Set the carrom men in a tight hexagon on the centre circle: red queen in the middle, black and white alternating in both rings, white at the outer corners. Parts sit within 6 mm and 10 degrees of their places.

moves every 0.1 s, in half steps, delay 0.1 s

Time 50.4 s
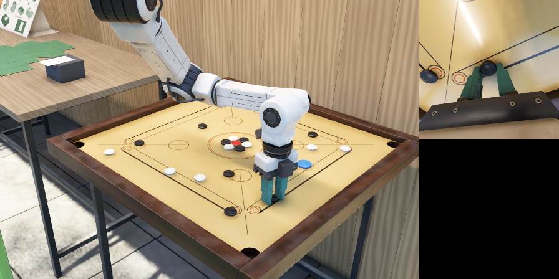C527 R545655469500600500586500551030e488600529

R494466536500492500500
R491464569500490500500
R489468595500488500500
R488478603500490500500
R488488605500490500500
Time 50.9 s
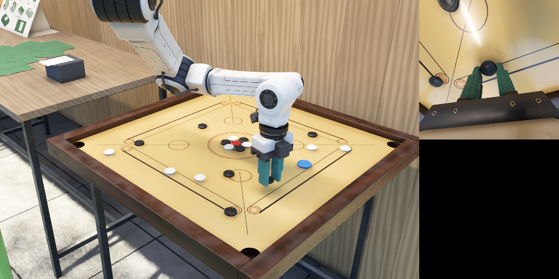C527 R543648482500600500582500557030e480595536

R487494607500488500500
R487498607502488500500
R488502605502490500500
R487508607500490500500
R488514605500488500500
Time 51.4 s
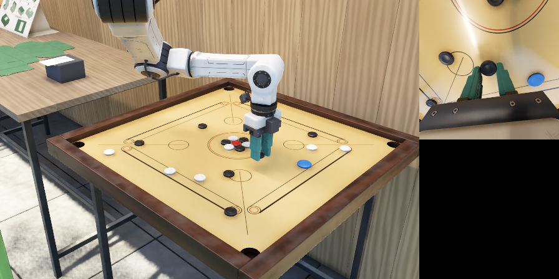C527 R540646510500600500576500565030e465588544

R490520590500490500500
R494522562500492500500
R496518536500494500500
R498510514502496500500
hold
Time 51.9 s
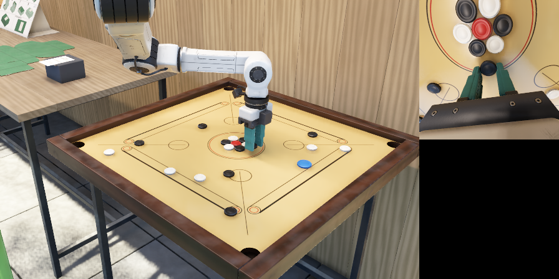C527 R538651530500600499570500571030e457585546

hold
hold
hold
R498510502
R497520504500500500512
R495518503
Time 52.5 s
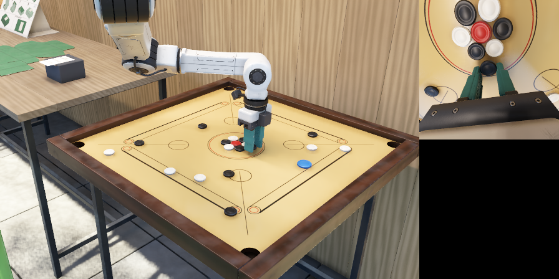C527 R537653531500600500570500572030e456586546

R496510501500500500516
hold
hold
hold
R500496500
R502484498
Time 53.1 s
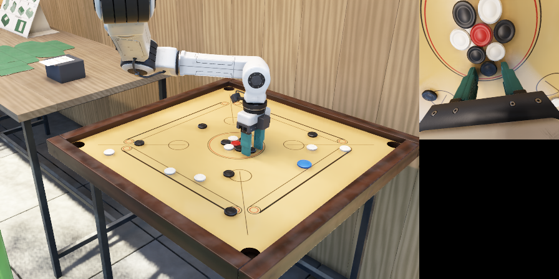C527 R537655531500600500570500572046e456586545

R500472500
R485470516
R466472537
R446478560
R432484574
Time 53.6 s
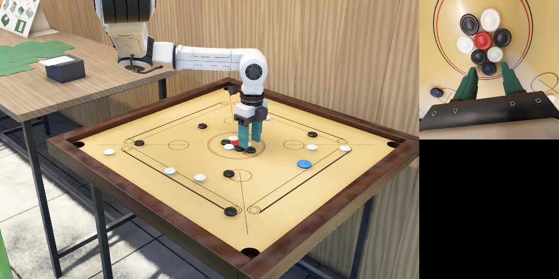C527 R534649535500600500570500572046e452583546

R425490581
R424494583
R424496583e436468496
R424498583
R424504583
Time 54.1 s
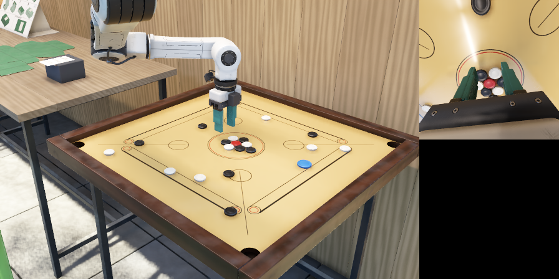C527 R515647556500600500570500572046e434576546

R429508580
R444514562500500500500
R461516541
R483512520
hold
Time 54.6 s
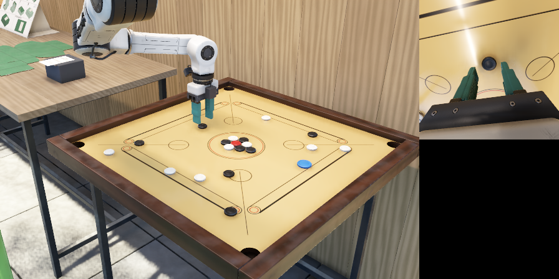C527 R499649573500600500570500572046e424573543

R500500498
hold
hold
R500514500
R500526500500500500485
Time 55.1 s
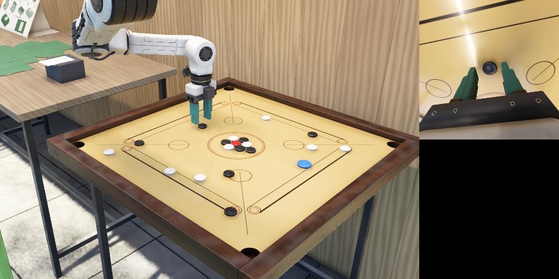C527 R498650574500600500570500572046e424573543

R500526500
R500516500
R500508500
hold
hold
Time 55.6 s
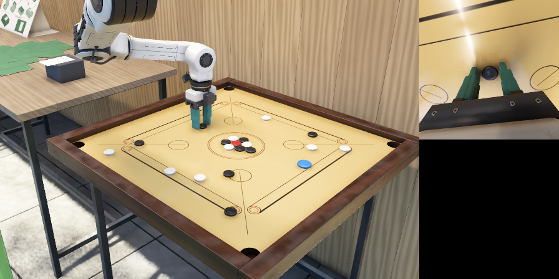C527 R498655574500600500570500572036e425576542

R500498500500500500495
hold
R500496500
R503484494
R510470485
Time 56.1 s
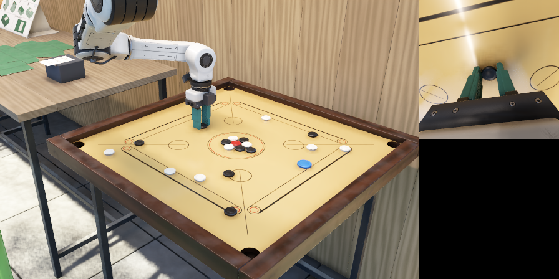C527 R498655574500600500570500572030e425576542

R530462462
R548464439e520490515
R558482424
R558502424
R546518440
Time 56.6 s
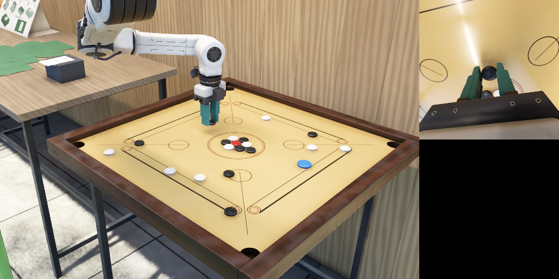C527 R507647563500600500570500572030e428574544

R528524464
R511518483
hold
R500500500
hold
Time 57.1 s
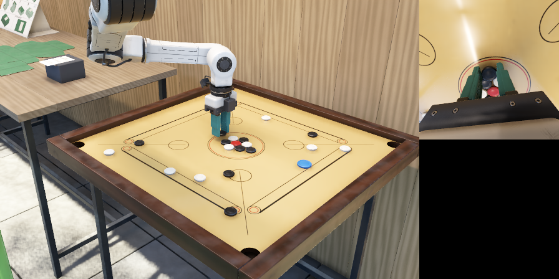C527 R514652554500600500570500572030e433578544

hold
R502510498
R505520497500500500511
R505518497
R503510496500500500516
hold
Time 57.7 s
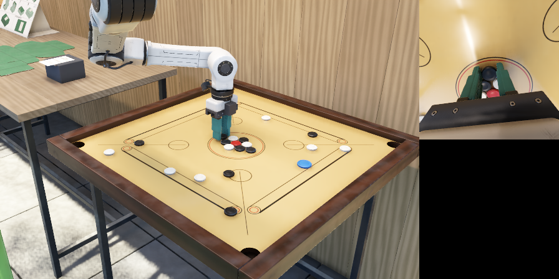C527 R515655553500600500570500572030e434580544

hold
hold
hold
hold
R500496500
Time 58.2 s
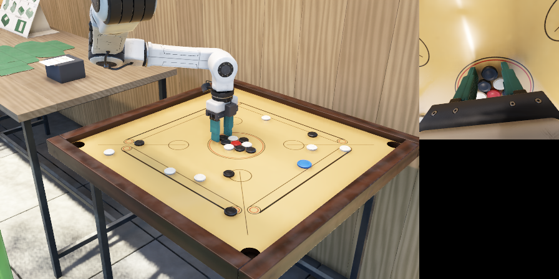C527 R515655553500600500570500572046e434580543

R498484502
R493472503500498500500
R476470498500492500500
R453474493500486500500
R425480488500482500500
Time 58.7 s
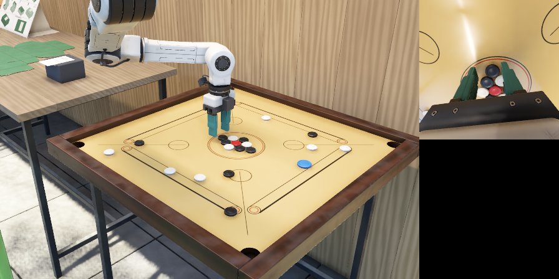C527 R511650553500600500567500574046e431578544

R407486486500480500500
R400490482500478500500
R398492482500478500500
R398494482500478502500
R398498482498478502500
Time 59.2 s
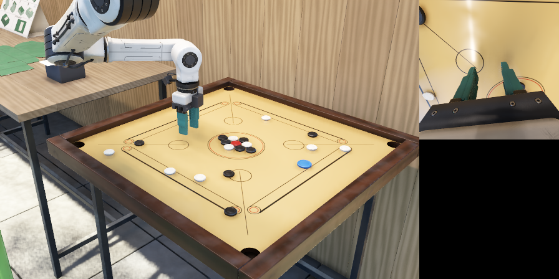C527 R486647549500600501552499586046e409576531

R398500482498478500500
R396502482500478500500
R398504482500480502500
R401508485500480502500
R423514488500480500500
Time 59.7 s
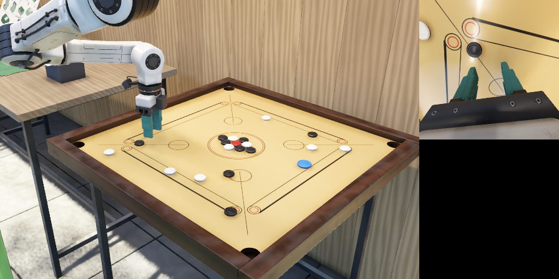C527 R459647544500600500534500594046e389570510

R449516492500482500500
R476512496
hold
hold
hold
R500512500
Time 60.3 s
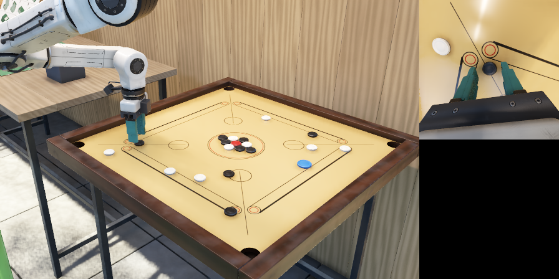C527 R450650543500600500525500597046e383568500

R500526500500500500485
R500526498
R500516500
R500508500
hold
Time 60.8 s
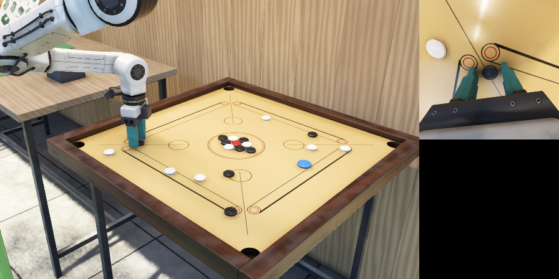C527 R450655543500600500525500597046e384570500

hold
R500498500500500500496
hold
R502496500500498500496
R508486499500492500500
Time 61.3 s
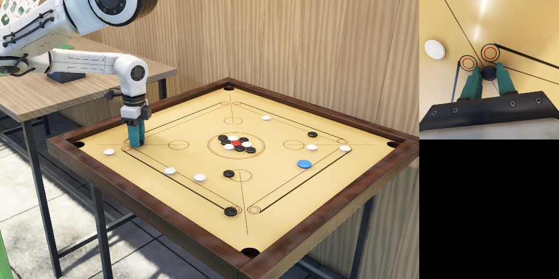C527 R450655543500600500525500597031e384571500

R522472499500486500500
R551464496500482500500
R580466492500480500500
R597474491500478500500
R602484492500478500500
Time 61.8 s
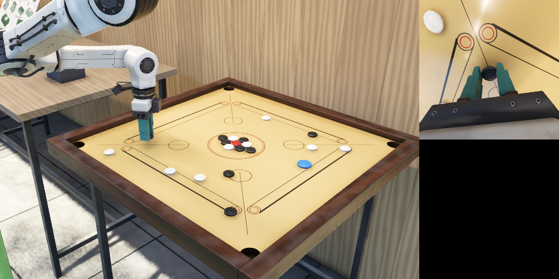C527 R460648542500600500512500599030e388574505

R604490492500478500500
R605496490500478500500
R603500490500478500500
R602506492500478500500
R602512492500478498500
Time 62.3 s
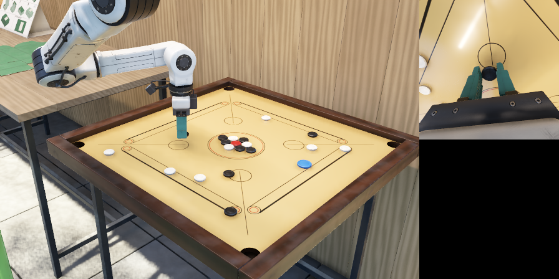C527 R487646540500600500492500600030e407587519

R599518491500480498500
R576522494500482500500
R547522495502484500500
R521514497502490498500
hold
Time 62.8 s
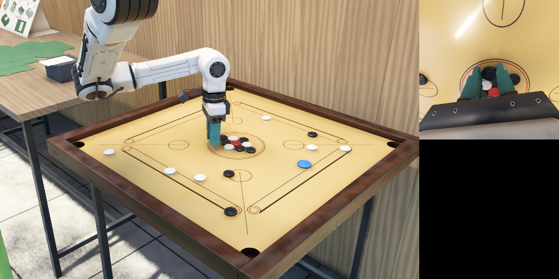C527 R509651538499600500474500597030e427598525

hold
hold
hold
R504510503
R506520503500500502511
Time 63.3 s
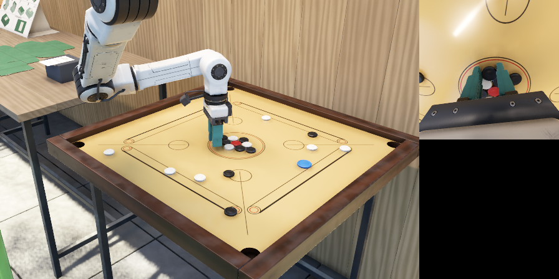C527 R510652538500600500473500596030e427598524

R506518501
R504510501500500500516
hold
hold
hold
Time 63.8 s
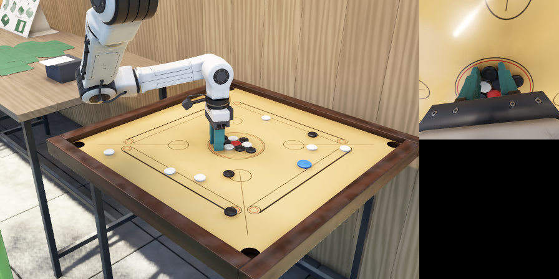C527 R511655538500600500473500596040e429599524

hold
hold
R500496500
R498484500
R497472495500498500500
R501468478500488500500
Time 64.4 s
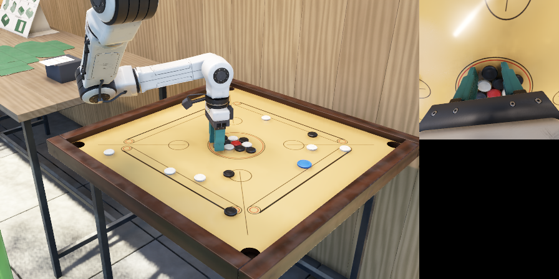C527 R510654538500600500473500596046e429599524

R507472457500478500500e504504499
R515478431500470500500e508494513
R518484412500464500500e514484526
R517490401500462500500e523494520
R518494400498464500500e532500515
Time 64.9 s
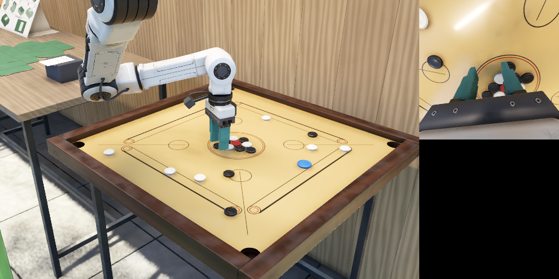C527 R513647525500600500453500588046e430598527

R520502400498464500500e540504514
R517508405500462500500e545510509
R513514427500466500500e536514502
R509516453498472500500e522516491
R504512476498482500500
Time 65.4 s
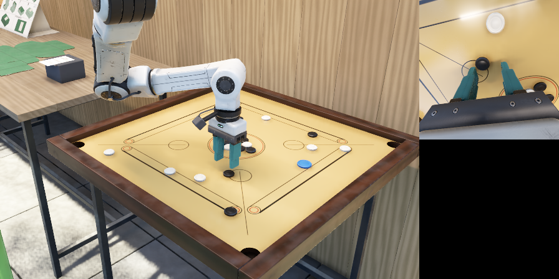C527 R517648500500600501427500569046e440600529

hold
R500500500
hold
hold
R500514500
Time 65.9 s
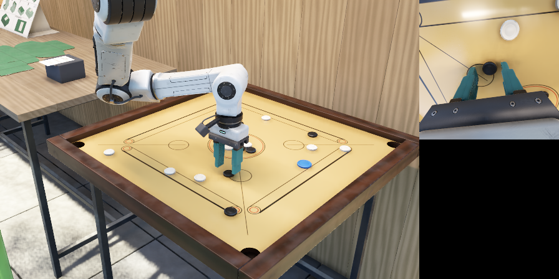C527 R518650497500600500422500563046e441601528

R500526500500500500485
R500526500
R500516500
R500508500
hold
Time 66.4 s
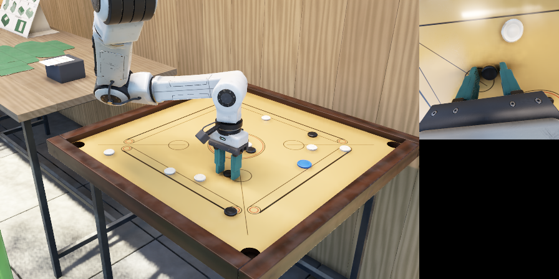C527 R518655498500600500422500563037e440602527

hold
R500500500500500500495
hold
R500496502
R501482508500490500500
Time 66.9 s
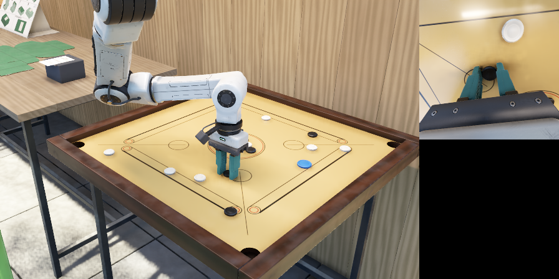C527 R518655498500600500422500563030e440602527

R503466519500480500500
R508458552500472500500e500486514
R511462587500468500500e499468534
R514482607500466500500e493472529
R514504607500466500500
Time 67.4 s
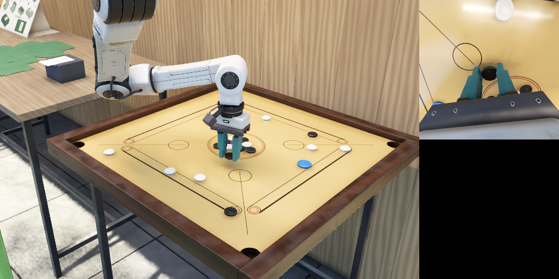C527 R520647511500600500411500545030e440599530

R512522581500470500500
R506528550502474500500
R503520521
hold
R500500500
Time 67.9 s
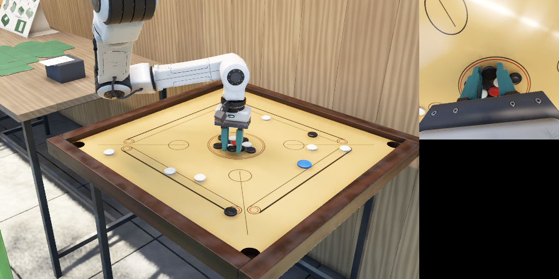C527 R522651526500600500403500525030e439599530

R500500500500498500500
hold
hold
R500510502
R501522506500500500511
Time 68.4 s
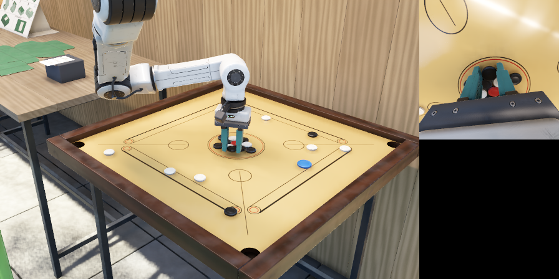C527 R522652526500600500403500524030e439599530

R501520506
R501508504500500500516
hold
R500500500
hold
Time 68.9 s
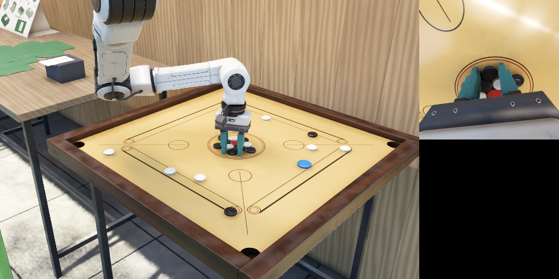C527 R522655527500600500403500524041e439599530

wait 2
R500498498
R500484498
R497472493500502498500
R487468478500506498500
R474470460500510500500
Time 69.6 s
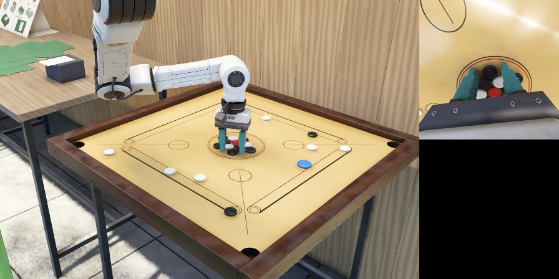C527 R522652527500600500403500525046e439599530

R459476437500512502500
R448484421500514500500
R441490412500516500500e455490487
R441496410500516500500e459486490
R441502410500516502500e463488488
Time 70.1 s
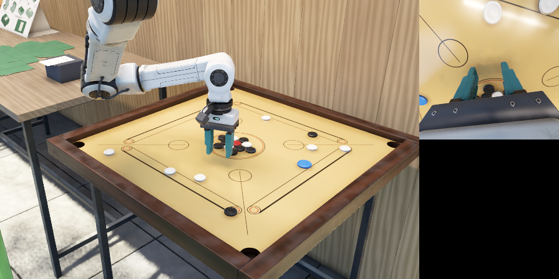C527 R511647510501600500407500536046e430597527

R442508414498516502500e468490487
R456514434498514502500
R472518457500512500500
R485512479500508500500
R495504493
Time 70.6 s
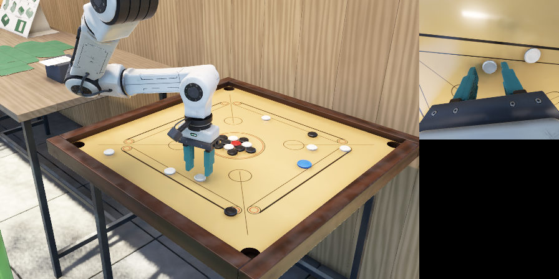C527 R498649491500600500412500548046e422595525

R500500498
hold
hold
R500514500
R502526498500500500485
R500526498
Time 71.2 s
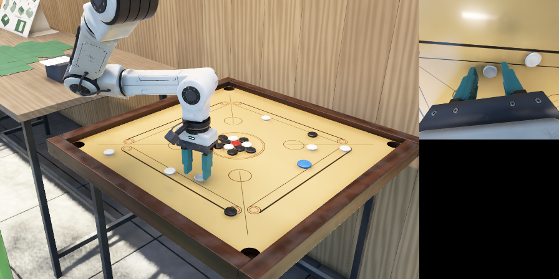C527 R498651490500600500413500549046e422594525

R500516500
R500508502
hold
hold
R500498498500500500496
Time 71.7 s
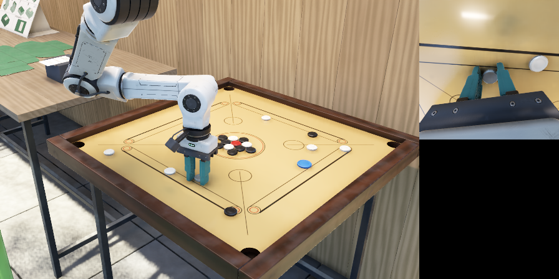C527 R498655490500600500413500549031e422595525

hold
R500496500500500500496
R503484507500504500500
R507468519500510500500
R517460549500514500500
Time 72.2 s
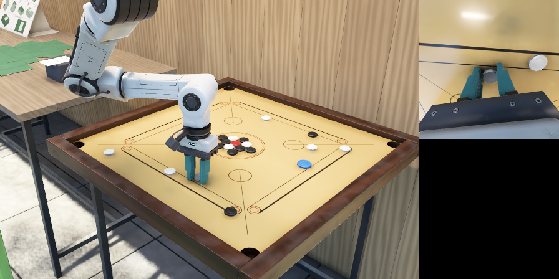C527 R498654491500600500413500550030e422594525

R528462579500516500500
R535474599500516500500
R539490603500516500500
R538504605500514500500
R535516599500514500500
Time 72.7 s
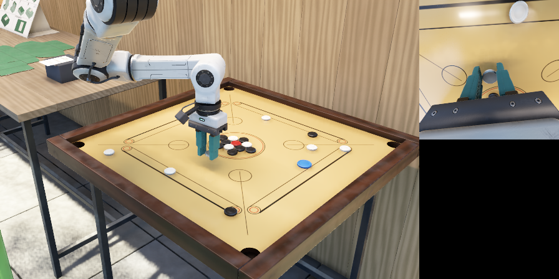C527 R505646511500600499421500561030e426587535

R527524575502514498500
R515526545502512498500
R507518521
R501508506500502500500
R500500500
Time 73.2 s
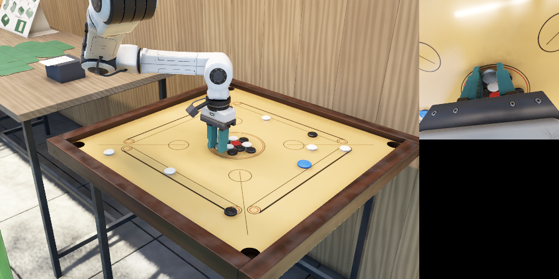C527 R511651527500600500428500569030e430584539

hold
hold
hold
R502512500
R502522502500500500511
R504518503
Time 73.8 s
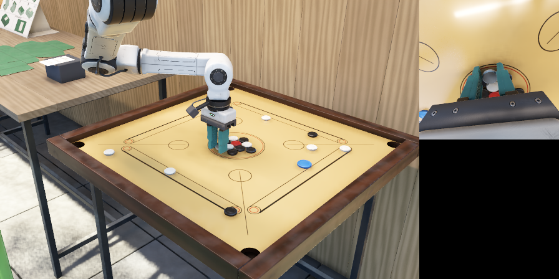C527 R512652528500600500428500569030e430584539

R504508503500500500516
hold
hold
R500500500
hold
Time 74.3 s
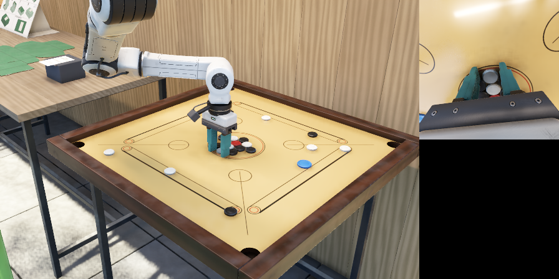C527 R512655528500600500428500569045e431585539

hold
R498498500
R498484498
R497472491500502500500
R500470472500504500500
R504474448500506500500
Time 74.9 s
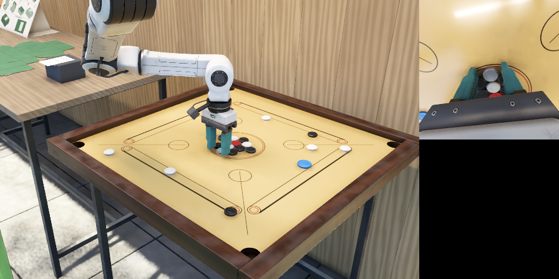C527 R512652527500600500428500570046e430584539

R511480419500508500500
R512486399500510500500
R514490387500512500500
R514492387500512500500
R514494387500512500500
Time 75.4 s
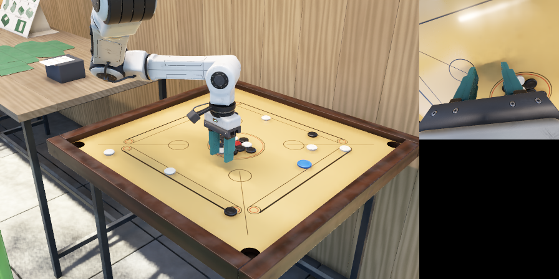C527 R514647506500600500434500575046e438589538

R514496387500510500500
R512500386500510500500e594528492
R512502386500512500500e617512504
R511506388500512502500e625512493
R513508393500510500500e623512479
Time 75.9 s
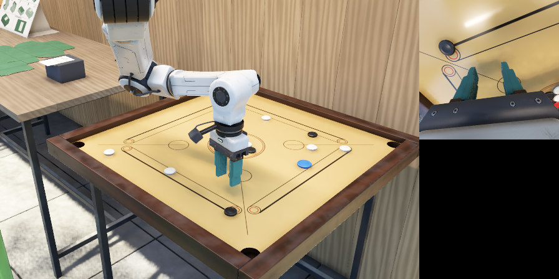C527 R518647476500600500442500582046e460598535

R511512417500510500500e600504479
R507516442498508500500e562506481
R502510472498504500500
R499504492
R500500500
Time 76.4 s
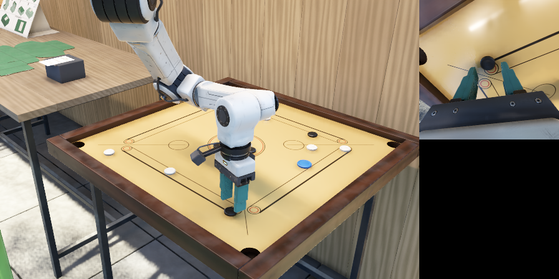C527 R520650457500600500448500586046e482601530

hold
hold
R500514500
R500526500500502500485
R500526500
R500516500500500500500
